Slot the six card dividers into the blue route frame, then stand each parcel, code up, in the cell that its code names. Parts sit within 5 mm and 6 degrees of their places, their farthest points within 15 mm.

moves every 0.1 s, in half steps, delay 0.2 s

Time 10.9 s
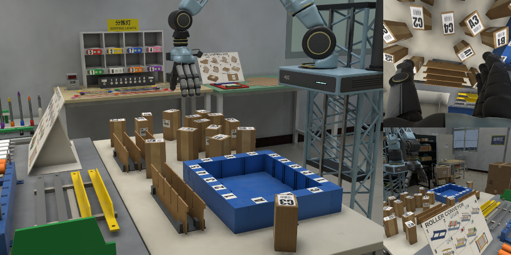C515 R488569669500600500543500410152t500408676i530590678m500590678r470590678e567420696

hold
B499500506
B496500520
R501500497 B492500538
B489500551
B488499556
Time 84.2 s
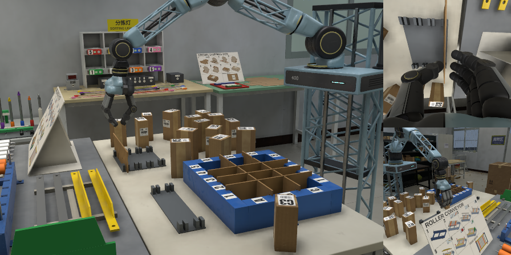C515 R424596640491600497406491467014t500480676i530518678m500517678r470518678e527470673

R500512500
hold
hold
hold
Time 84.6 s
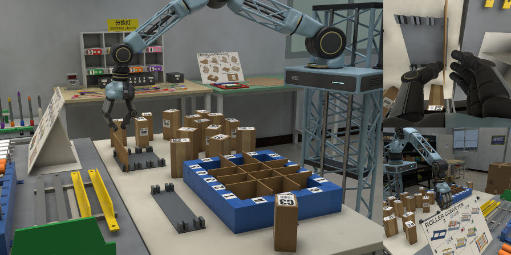C515 R424600640491600497406490467014t500480676i530518678m500517678r470518678e526473673

R502512499t500502500i500498500m500498500r500498500
R502528499t500504499r500499500
R502550499497500499500t500501500i500499500m500499500
R502562499t500502500i500499500m500499500r500499500
R502564499t500506498i500496499m500496499r500496499
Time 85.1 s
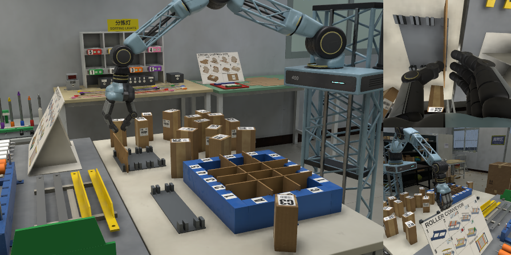C515 R425602640491600497406490467012t500481676i530516678m500516678r470517678e526474673

R499552498t500502500i500498500m500498500r500498500
R500536500t500504500i500495500m500496500r500496500
R501522502t500502501m500496500
R500510500t500503501i500495500m500496500r500496500
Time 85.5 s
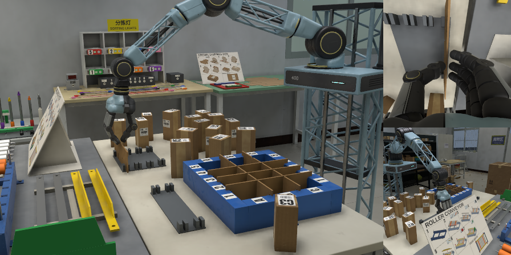C515 R425614640491600496406490467005t500485675i530514678m500514678r470514677e523482672

Rt500501500i500495500m500495500r500496500
Rt500499500i500501500m500501500r500496500
Rt500502499i500499499m500499499r500501500
Rt500511496i500495498m500496498r500497499
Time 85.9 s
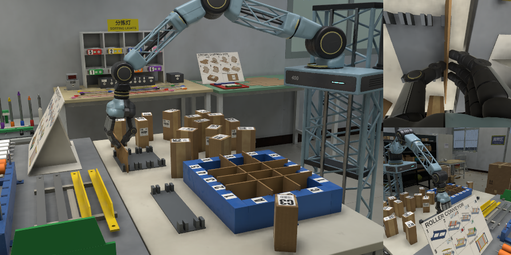C515 R424617640491599496406490467001t500486676i530510678m500511678r470511678e522483672

Rt500520491i500490496m500490496r500493496
R501498502t500523488i500487495m500488495r500488495
R501486502m500488495e502492508
R500470500t500521489m500488495e506482508
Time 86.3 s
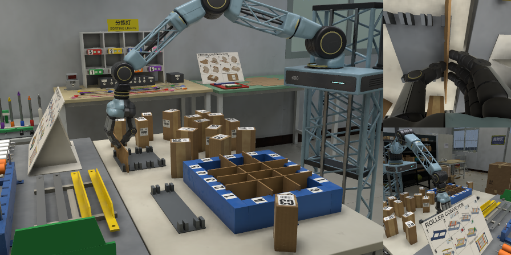C515 R425617640491599496406490467000t500487675i530510678m500510678r470511678e522483672

R500446500e513466507
R503424496e520452504
R514400493500504500500e530430501
R530388485500510500500e540416496
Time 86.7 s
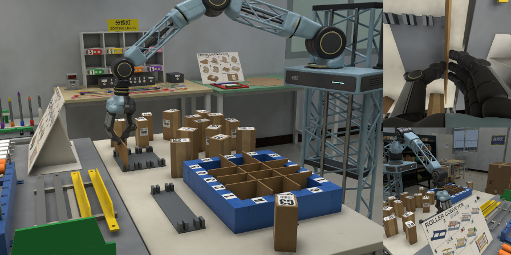C515 R425614640491599496406490467000t500489675i530509678m500510678r470510677e523480673

R551388472500520500500
R573400459499530498500
R595422448499538498500
R607442442499542498500
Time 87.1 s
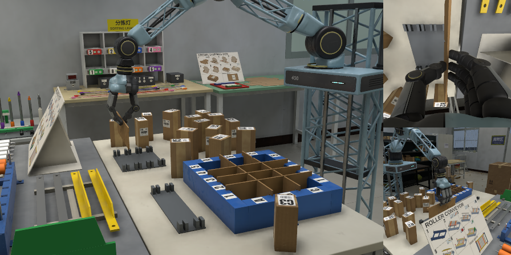C515 R430591637490599496404489474000t500489675i530509678m500510678r470510678e531463672

R616462437499544498500
R617476435499546498500
R620488436499546498500
R620494436499546498500e568450444
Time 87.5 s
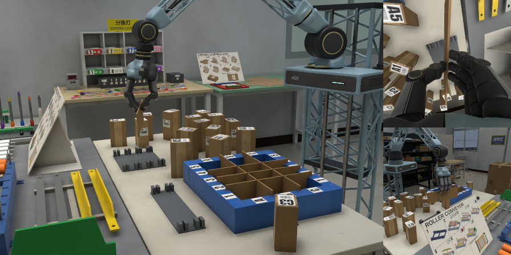C515 R451578626489599498401489502000t500489675i530509678m500510678r470510678e547443663

R620498436499546498500e568456444
R619500434499546498500e569462441
R621500433499548498500e571466440
R620500436500548500500e572470442
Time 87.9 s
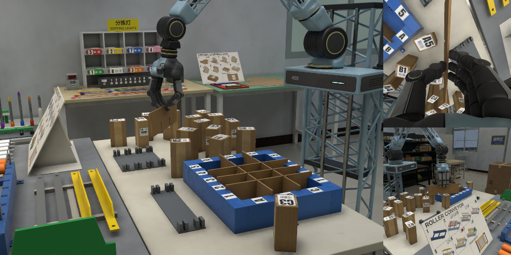C515 R476576613489599500407490535000t500489675i530509678m500510678r470510678e562432651

R618500437500546500500
R620504436500546500500
R617506435500546500500
R614510437500544500500
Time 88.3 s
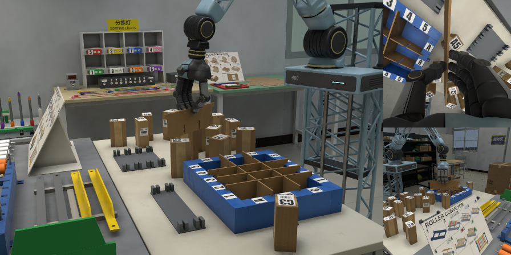C515 R501576599489599503424490564000t500489675i530509678m500510678r470510678e577425639

R607516442497542499500
R602522445497540499500
R586530453500534500500
R568540462500528500500
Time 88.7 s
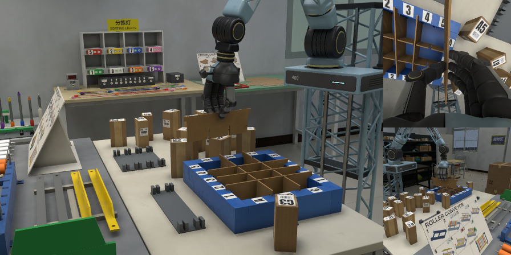C515 R522578588490599505444490582000t500489675i530509678m500510678r470510678e592422628

R542548477500516500500
R521552492500508500500
R506542499
R502528499
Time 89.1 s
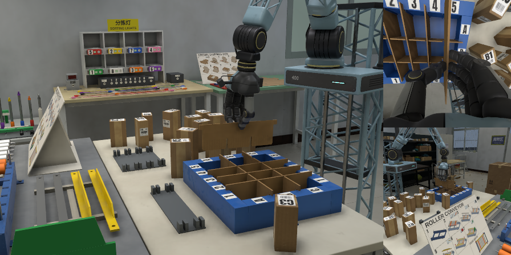C515 R539586578491599507465490593000t500489675i530509678m500510678r470510678e598425618

R500512500
hold
hold
hold
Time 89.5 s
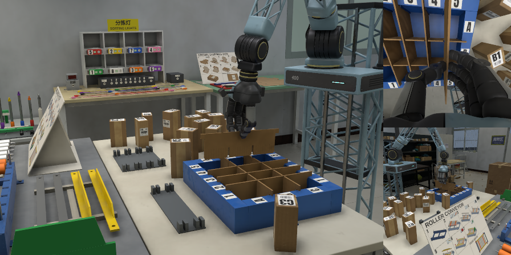C515 R540593578492599507467490594000t500489675i530509678m500510678r470510678e597428614

R500508500502502499500
R499516498503502501500
R499522498t500520490i500487494r500488495e494514487
R500520500e489512492
R499516503
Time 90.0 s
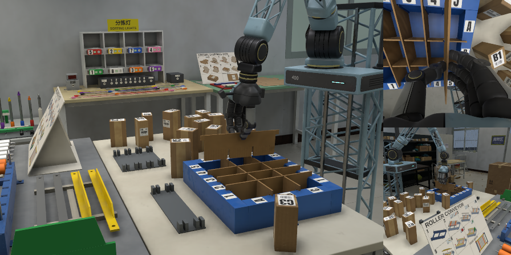C515 R540594578492599508467490594000t500489675i530509678m500510678r470510678e596430613

R500514500
R503514501
R506512504
R509508504
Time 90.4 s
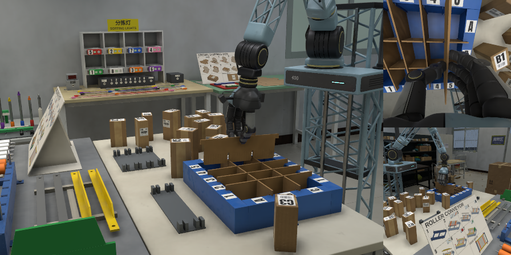C515 R540597578491599508467489594000t500488675i530509678m500510677r470510677e594432611

R511508504
R505510502501500497500
R500512500502500495500
R495514498503500492500
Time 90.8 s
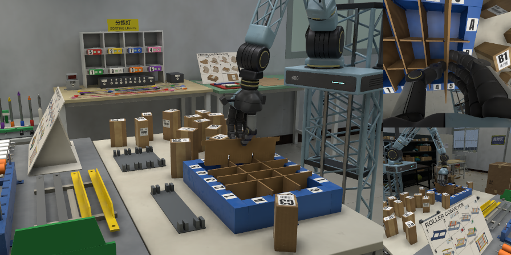C515 R541599578491599508468489594000t500488675i530509677m500510677r470510678e595432610

R495516498503500492500
R493518499
R495520498
R497514499
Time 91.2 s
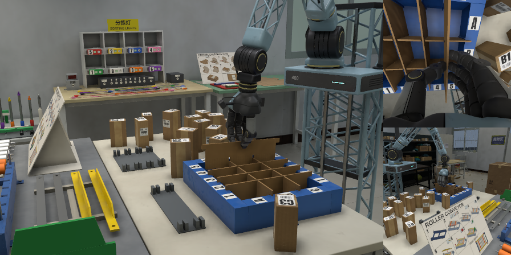C515 R541602578495599510468489594000t500488675i530509677m500510677r470511678e591434609

hold
hold
hold
R500514500
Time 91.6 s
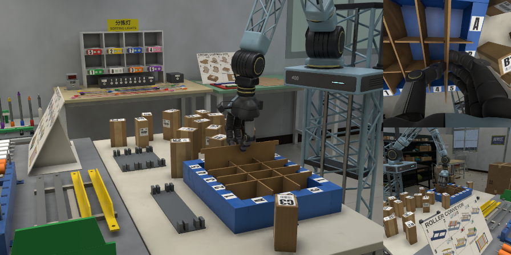C515 R540604578496599510467489594000t500488675i530509677m500510677r470510678e590436608

R500530500
R500544500
R500550500
R499544503
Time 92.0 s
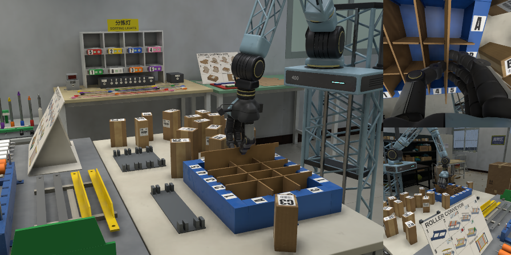C515 R540608578496599510467489594000t500488675i530509677m500510677r470510678e589438607

R500536500
R500526500
R500520500
R498512501
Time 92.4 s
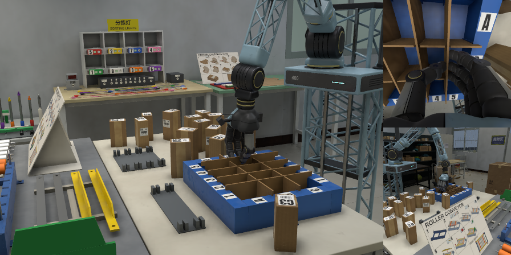C515 R540616578496599510467489594000t500488675i530509677m500510677r470510678e586443603

hold
hold
R500500500
hold
hold
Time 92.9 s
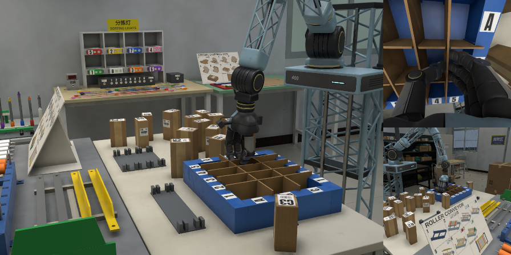C515 R540617578496599510467489594000t500488675i530509678m500510677r470510678e584445602

hold
Rt500517492i500489495m500489495r500489495
Rt500507497i500495498m500495498r500495498
Rt500499500i500501500m500501500r500501500
hold
Ri500501500m500501500r500501500
Rt500499500m500501500r500501500
Rt500498500i500502500m500502500r500502500
Rt500494500i500506500m500506500r500506500
Rt500493500i500507500m500505500
Rt500496500i500505500r500504500
Ri500502500
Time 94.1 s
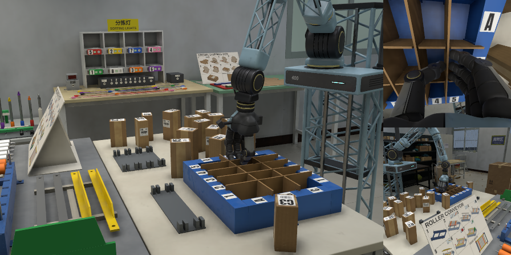C515 R540617578496599510467489594006t500485676i530513678m500514678r470514678e585445602

hold
hold
R500488500
R498472501t500498500i500502500m500503500r500502500
R496446504t500494500i500506500m500506500r500506500
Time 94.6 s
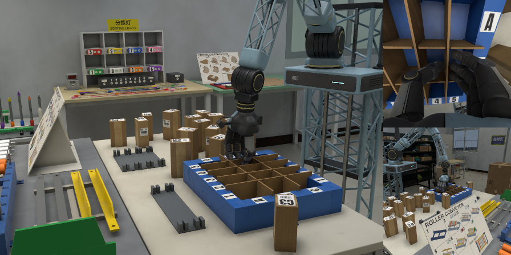C515 R540617578496599510467489594013t500480676i530517678m500517678r470518678e585445602

R490430512t500491500i500509500m500509500r500509500
R470428530499502498500t500489500i500511500m500511500r500511500
R446440554t500488500i500512500m500512500r500512500
R422460577499504498500t500488500i500511500m500511500r500511500
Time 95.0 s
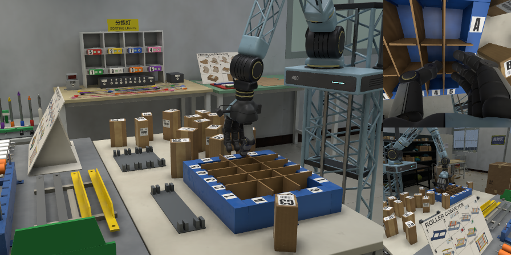C515 R538606579495599510467490594026t500475676i530524678m500524678r470524678e588439607

R411476589499504498500
R406488594499504498500t500495500e438496564
R402490596497504499500
R402492596497504499500
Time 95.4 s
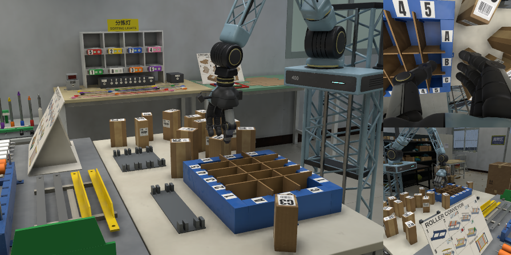C515 R522598595497600509470491595050t500462676i530535678m500535678r470536678e582433619

R404490595497504499500
R406492594
R404490595498504501500
R405492597498504501500e447516564
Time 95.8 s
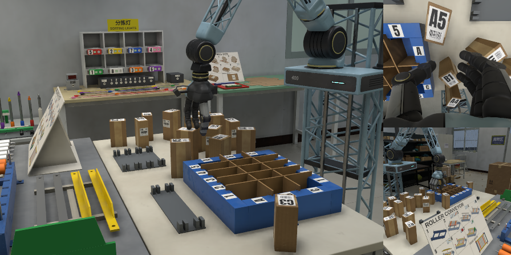C515 R502596615498600507472493596051t500461676i530536678m500536678r470537678e569434632

R405492597498504501500
R403492597498504501500
R404490595497504499500
R404490595497504499500
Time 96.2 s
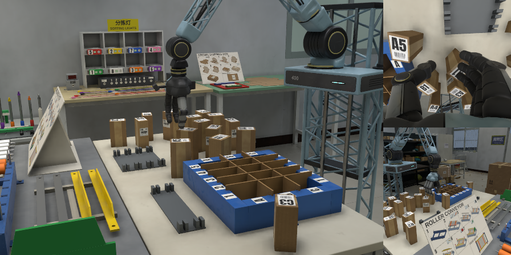C515 R485595632498600506474494596051t500461676i530536678m500536678r470537678e558437645

R402490596498504501500
R404492595498504501500e452536560
R404492595498504501500e451542563
R404492595498504501500e453546562
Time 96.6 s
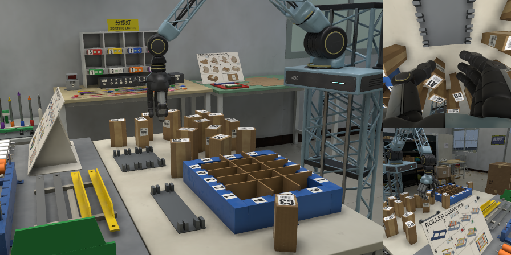C515 R462592654499600504477496597051t500461676i530536678m500536678r470537678e548443657

R404492595498504501500
R404492595498504501500
R404494595498504501500
R406496594498504501500
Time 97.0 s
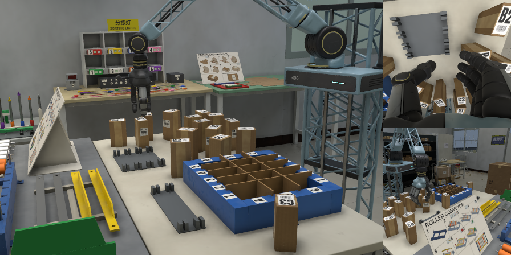C515 R443591674500600503480497598051t500461676i530536678m500536678r470537678e538453670

R410498588498504501500
R420500578498504501500
R433502567
R449504550499502503500
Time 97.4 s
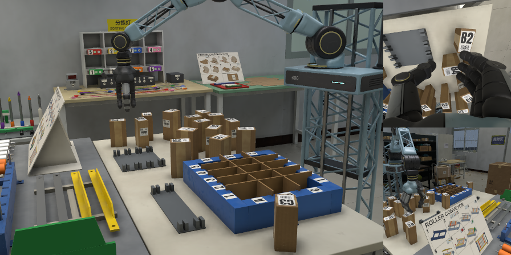C515 R424590693501600501483499598051t500461676i530536678m500536678r470537678e528468681

R462508537
R479518520
R491528509
R498528501
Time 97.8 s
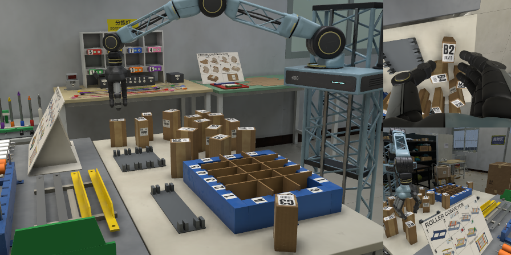C515 R414591703501600500484500599051t500461676i530536678m500536678r470537678e522483688

R500520500
R500512500
hold
hold
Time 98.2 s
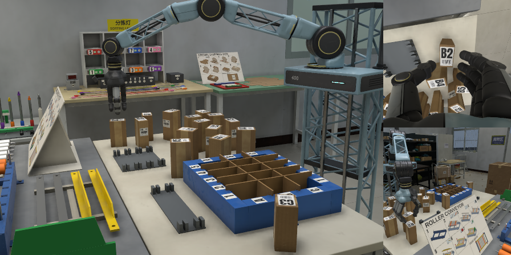C515 R413596703500600500484500599051t500461676i530536678m500536678r470537678e521487688

hold
R500510500498500501500
R499524498
R500540500
R500548500498502501500
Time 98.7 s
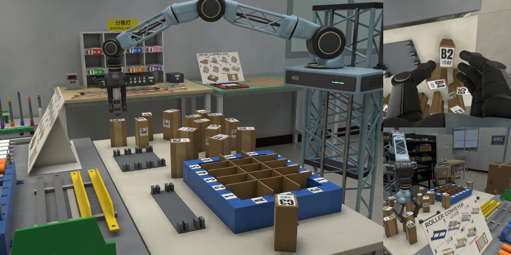C515 R413597703500600500484500599051t500461676i530536678m500536678r470537678e521487689

R500550500
R500546500500500500500t500502500i500498500m500499500r500499500
R499534498t500505500i500495500m500495500r500495500
R500520500
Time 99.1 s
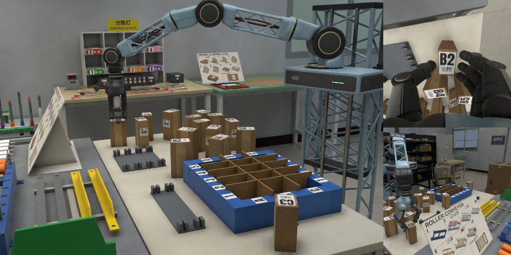C515 R413608703500600499485501599051t500461676i530536678m500536678r470537678e519493689

R501508502t500505500i500495500m500495500r500495500
Rt500505500i500495500m500495500r500495500
Rt500502500i500499500m500499500r500499500
Rt500505499i500499500m500498500r500499500
